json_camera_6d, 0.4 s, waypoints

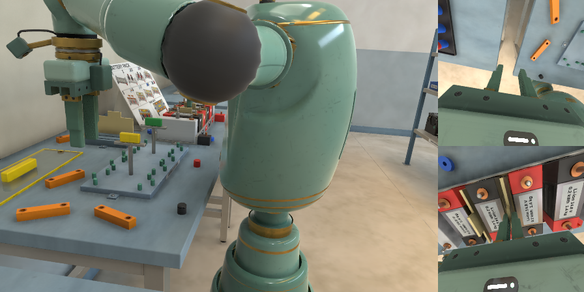R -127 -184 1490, -5 95 30, 15 -29 94, 5. L -217 -17 551, -5 95 31, 14 -30 94, 34. Base. Camera 397, 5 -95 -30
{"right": {"position": [-0.127, -0.184, 1.490], "rotation": [-0.987, -0.093, 0.131, 0.153, -0.291, 0.944], "gripper": 0.005}, "left": {"position": [-0.217, -0.017, 0.551], "rotation": [-0.989, -0.092, 0.117, 0.140, -0.302, 0.943], "gripper": 0.034}, "base": [0.000, 0.000, 0.000]}

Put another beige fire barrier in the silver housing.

{"right": {"position": [-0.127, -0.180, 1.492], "rotation": [-0.987, -0.093, 0.131, 0.153, -0.291, 0.944], "gripper": 0.000}, "left": {"position": [-0.217, -0.017, 0.551], "rotation": [-0.989, -0.092, 0.117, 0.140, -0.302, 0.943], "gripper": 0.034}, "base": [0.000, 0.000, 0.000]}
